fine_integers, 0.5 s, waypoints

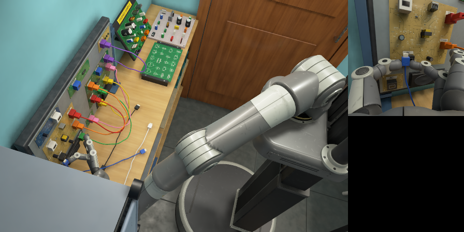R 730 331 983, 95 -25 21, -25 -97 0, 14, tips 0 -21 157, 30 108 170, 0 17 160, -30 108 170. Base. Camera 341 651 1946, 8 -56 -83, -94 -31 11
72973,33130,98316,18444,-2367,22779,1408,0,-2075,15735,3034,10760,16990,0,1663,16011,-3034,10760,16984,0,0,0

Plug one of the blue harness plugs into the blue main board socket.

72879,33180,98284,18437,-2371,22778,0,0,-1833,15639,3034,10888,16840,0,1208,15838,-3034,10949,16835,-17,0,7
